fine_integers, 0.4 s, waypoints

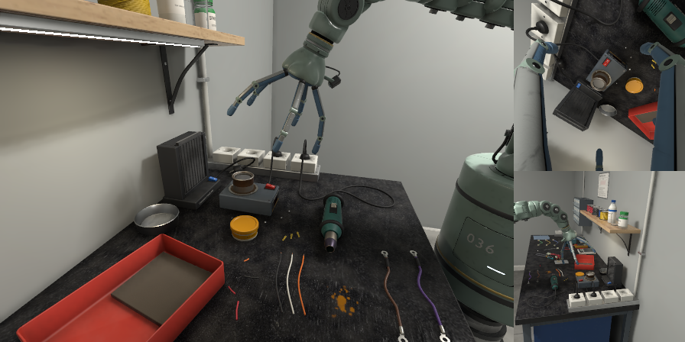R 507 -368 229, 32 -33 -89, 86 49 13, 182, tips 0 -117 180, 112 -36 180, 69 95 180, -69 95 180, -112 -36 181. Camera 827 166 386, -42 -81 -40, -89 46 -1
50721,-36785,22867,13863,22912,-1614,18230,0,-11736,18007,11152,-3624,18034,6883,9473,18047,-6891,9484,17998,-11180,-3633,18055

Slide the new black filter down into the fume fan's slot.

done
